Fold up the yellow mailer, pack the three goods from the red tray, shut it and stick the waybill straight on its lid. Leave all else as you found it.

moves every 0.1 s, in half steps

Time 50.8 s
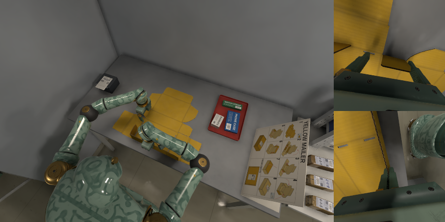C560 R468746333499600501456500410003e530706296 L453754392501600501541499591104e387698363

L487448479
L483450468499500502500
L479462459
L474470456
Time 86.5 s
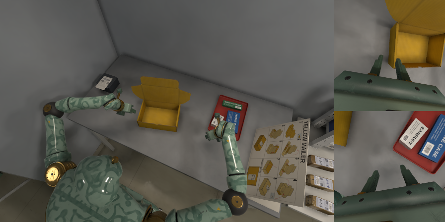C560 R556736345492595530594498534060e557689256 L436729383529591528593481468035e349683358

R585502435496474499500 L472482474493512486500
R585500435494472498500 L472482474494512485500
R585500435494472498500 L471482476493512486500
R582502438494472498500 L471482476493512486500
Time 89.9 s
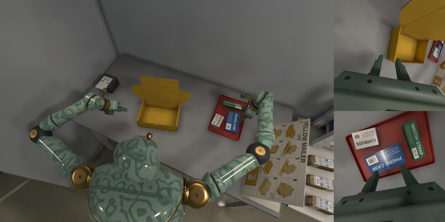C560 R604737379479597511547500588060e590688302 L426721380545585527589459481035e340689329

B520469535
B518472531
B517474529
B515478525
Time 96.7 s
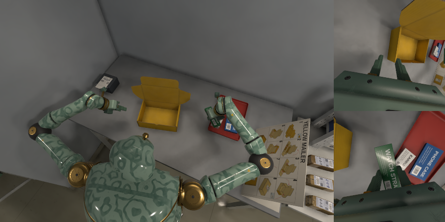C560 R556729370494597523596499529041e591688292 L425721381546585526588459477035e338689332

R419498493501538502500
R421498492501538502500e483488534
R422498494500538500500e479484539
R422498494498536501500e472482547
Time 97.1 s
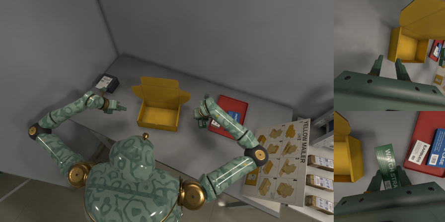C560 R539729369500597524600499502041e587686299 L425721381546585526588459477035e338689332

R422500494500536500500e470486548
R427500493501534502500
R454498493501522502500
R483498497
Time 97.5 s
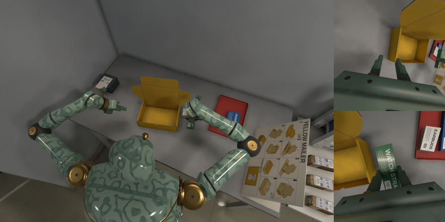C560 R527729367504597524598500483041e581683308 L424721381547585526588458477035e338689332

hold
hold
R461498520
R421496541
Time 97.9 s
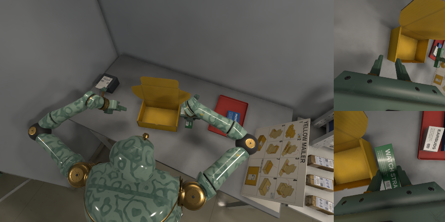C560 R522729370504597524599500483041e579683311 L425721381546585526588459477035e338689332

R399496551
R404496551
R410496546
R418500543
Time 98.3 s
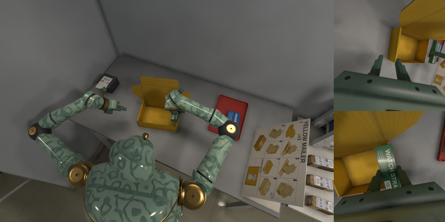C560 R502728381504597523599500483041e562681326 L425721381546585526588459477035e338689332

R440512530
R467526516
R489544505
R498562501
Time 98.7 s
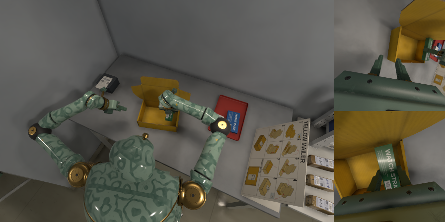C560 R496735384504597524599500483041e555684332 L425721381546585526588459477035e338689332

R502576499
R502582499
R500572497
R500556497
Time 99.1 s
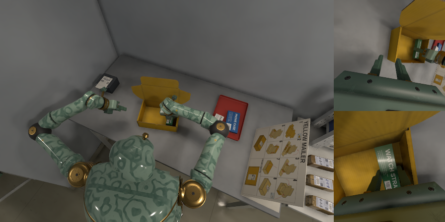C560 R496751384504597524599500483041e555694333 L425721381547585526588458477035e338689332

R499542498
R499532498
R500516497
hold
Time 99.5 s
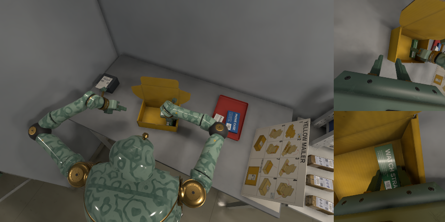C560 R496757384504597524599501483041e555698333 L425721381547585526588458477035e338689332

R500500500499500498497
R500500500
hold
hold
hold
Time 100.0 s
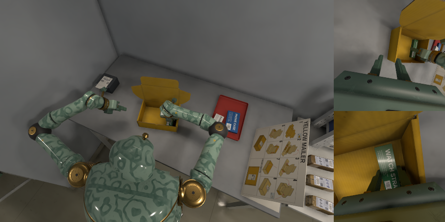C560 R496757384504597523598500483041e555698333 L425721381547585526588458477035e338689332

R500500497500500500508
hold
R500500500
hold
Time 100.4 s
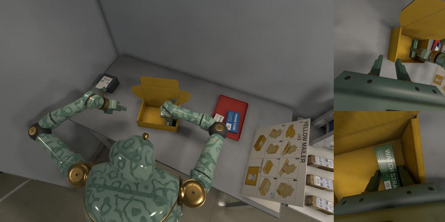C560 R496757384504597523598500483049e555698333 L425721381547585526588458477035e338689332

R499482498
R499454498
R500422500
R502400499
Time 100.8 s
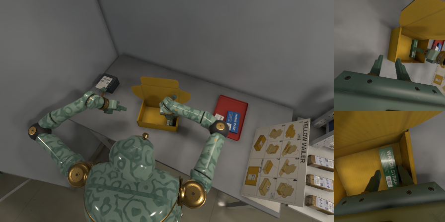C560 R496746384504597524599500483049e555693333 L425721381547585526588458477035e338689332

R503398498
R507410495
R519436489
R539466480500502500500
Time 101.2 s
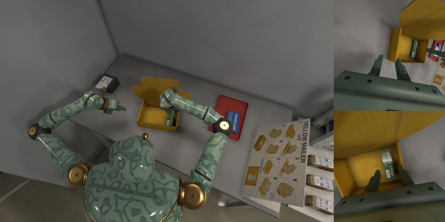C560 R499730382504597524599500483049e556682330 L424721381547585526588458477035e338689332

R564488470500504500540
R588496458500504500540
R601498456500504500540
R608500459500504500513
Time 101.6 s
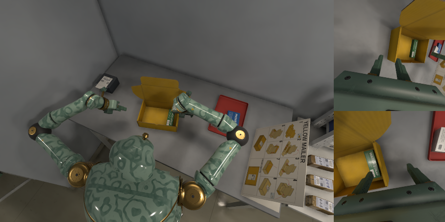C560 R518729374505597524598500480098e571682320 L425721381547585526588458477035e338689332

R610504472498504501500
R611506488497506500500
R613506504499506498500
R611504515
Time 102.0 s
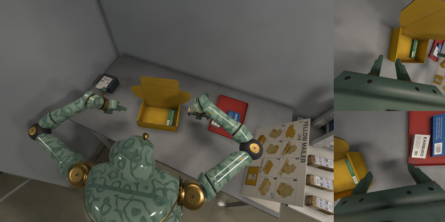C560 R541730373505597523597500477098e583685306 L425721381547585526588458477035e338689332

R611506520500504500500
R613506521500506500500
R613506521500506497500
R613506521500506497500
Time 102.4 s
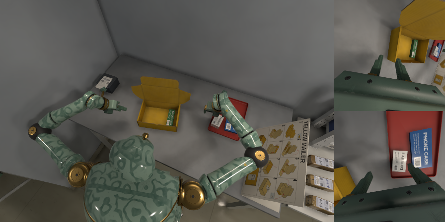C560 R565731378506597523596500473098e588687299 L425721381547585526588458477035e338689332

R611506522
R611506522502504499500
R608506522502506499500
R608510522
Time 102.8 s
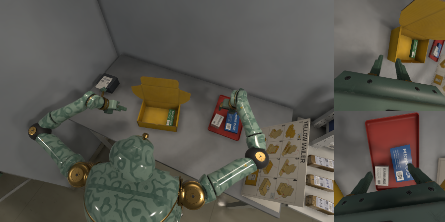C560 R588733382507597523595501470098e588689298 L425721381547585526588458477035e338689332

R586518518502504499500
R551530510
R521526505
R506514501
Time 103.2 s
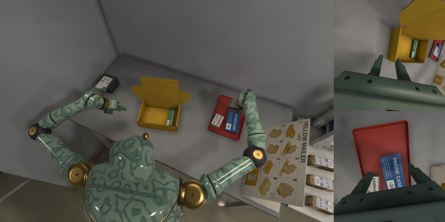C560 R598738384507597523595501469098e588691300 L425721381546585526588458477035e338689332

hold
hold
hold
R502532496499502498493
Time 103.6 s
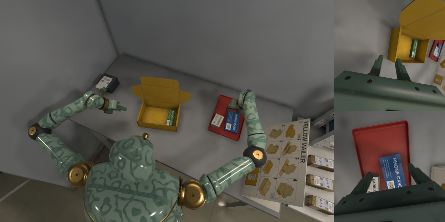C560 R598738384507597524595500469098e588691299 L425721381547585526588458477035e338689332

R506566491
R506574491
R501558494
R498546497
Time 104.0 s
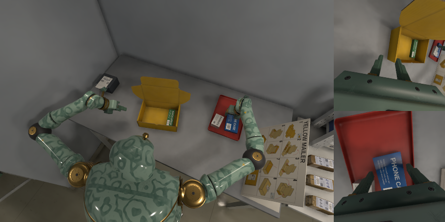C560 R599753383508597523595500468091e589697298 L425721381547585526588458477035e338689332

R499536498
R500520500
hold
hold
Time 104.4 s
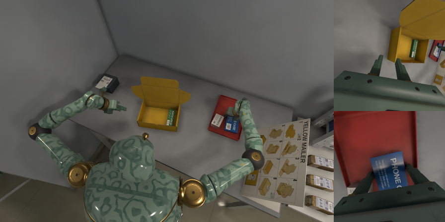C560 R599757383508597523595500468091e589699299 L425721381547585526588458477035e338689332

R499498498498500501486
hold
hold
hold
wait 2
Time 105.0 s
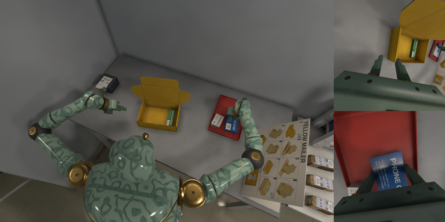C560 R599757383508597522595500468079e588699299 L425721381547585526588458477035e338689332

R500476500
R500450500
R499420498
R498402497
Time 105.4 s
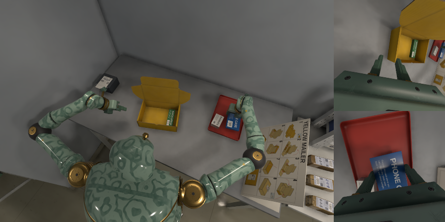C560 R599745383508597522595500468079e588695299 L425721381547585526588458477035e338689332

R493402497500504500500
R483416497500510500500
R471444493500518500500
R456466489502526499500e499476496
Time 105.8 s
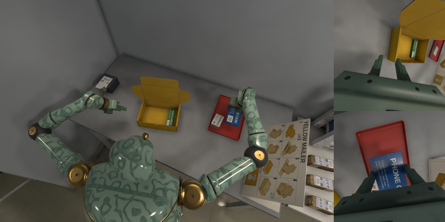C560 R595731383509597522592500461079e588688299 L425721381547585526588458477035e338689332

R443484489500532500500
R435492487500536500500
R432498487500538500500
R434498485500538500500
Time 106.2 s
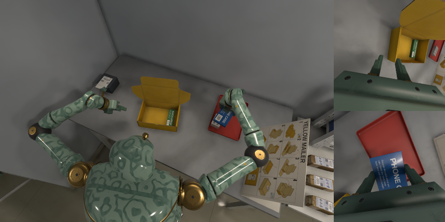C560 R581729380516597519577500437079e587686299 L425721381546585525588458477035e338689332

R432498487500538500500
R432498487500538500500
R431500485500538500500
R432500484500538500500
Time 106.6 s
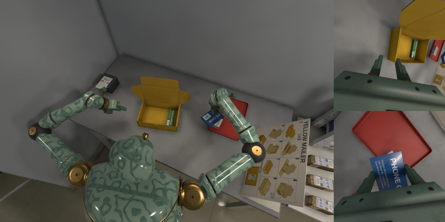C560 R566729377521597514557500418079e585685303 L425721381546585526588459477035e338689332

R432498484500538500500
R432498487500538503500
R432498487500538503500
R434500485500538500500
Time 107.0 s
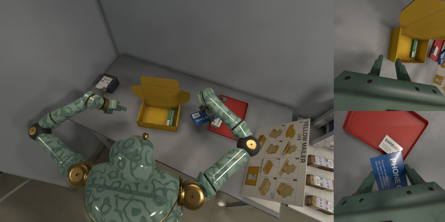C560 R552729374523597508532500405079e580683309 L425721381546585526588459477035e338689332

R432500484500538500500
R430498483500538500500
R431498485500538500500
R432498487500538500500
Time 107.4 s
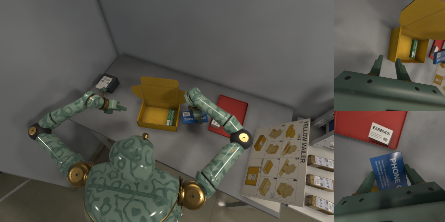C560 R538729371525597501504500400079e574683316 L425721381546585526588459477035e338689332

R431498485500538500500
R434498485500534500500
R459498490501522502500
R485500496
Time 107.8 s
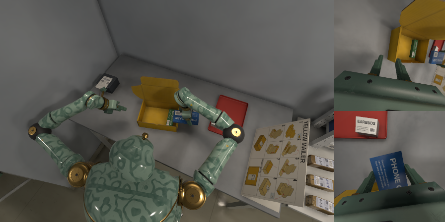C560 R527729369525597497484501401079e567683323 L424721381547585526588458477035e338689332

hold
hold
R460496513
R419496527
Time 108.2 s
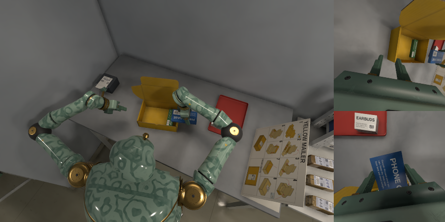C560 R522729371524597497484500401079e565683325 L425721381546585526588459477035e338689332

R399496534
R400496536500500500500
R402496534
R403496532e404484533
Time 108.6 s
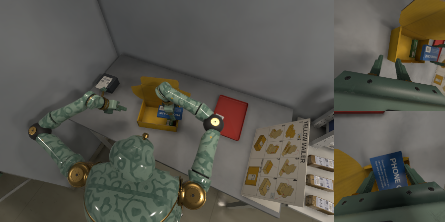C560 R501728378524597495483499401079e547682335 L425721381546585526588459477035e338689332

R401496533e399484527
R404496533e397498524
R416500530e405506518
R431506524
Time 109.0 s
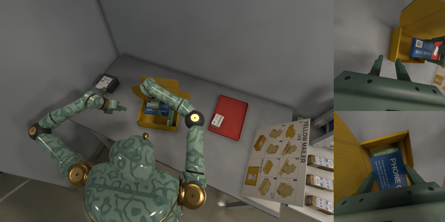C560 R482728385524597495483499401079e525681340 L424721381546585525588459477035e338689332

R457518515
R480534507
R494552502
R500564500
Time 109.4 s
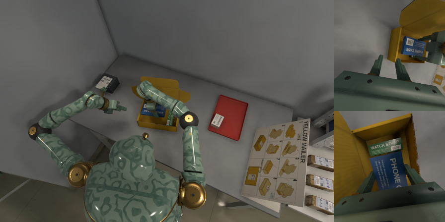C560 R477737386524597496483500401079e519686341 L425721381546585526588458477035e338689332

R502574499
R500578497
R499566498
R500550500
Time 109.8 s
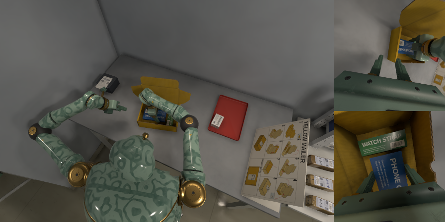C560 R477751386524597496483500401079e520696342 L425721381547585526588458477035e338689332

R500536500500500500500
R500530497
R500516497
hold
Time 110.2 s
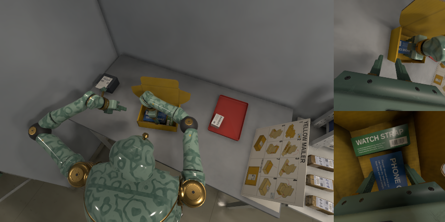C560 R477757386524597495483499401079e520700343 L425721381547585526588458477035e338689332

R500500500500500500497
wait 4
R500500497500500500508
hold
hold
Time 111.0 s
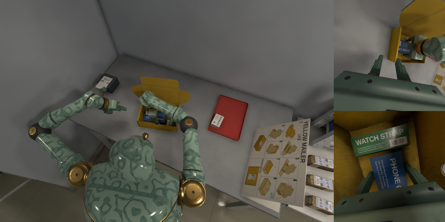C560 R477758386524597495484499401087e520700343 L425721381547585525588458477035e338689332

R500498500
R500482500
R500456500
R500426500
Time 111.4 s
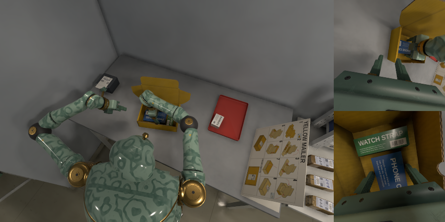C560 R477754386524597495483499401087e520697343 L425721381547585526588458477035e338689332

R500404500
R502398499
R505406497500498500500
R514432492500494500500
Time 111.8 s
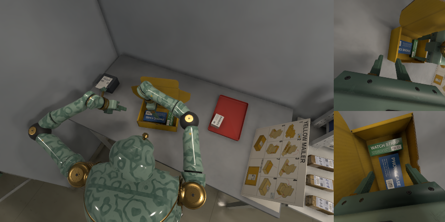C560 R478734386524597496484500401087e519684341 L424721381547585526588458477035e338689332

R531460488500490500500
R557484480500480500486
R583494471500470500500
R600498464500464500500
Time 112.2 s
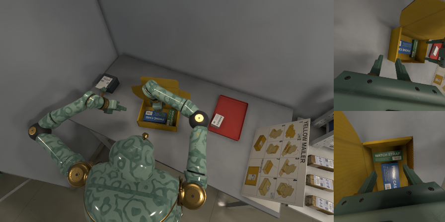C560 R489729382524597500498500400073e533680339 L424721381547585525588458477035e338689332

R603500462497462500500e615504466
R603500462497462500500e609504457
R604500464497462500500
R604500466500462500500
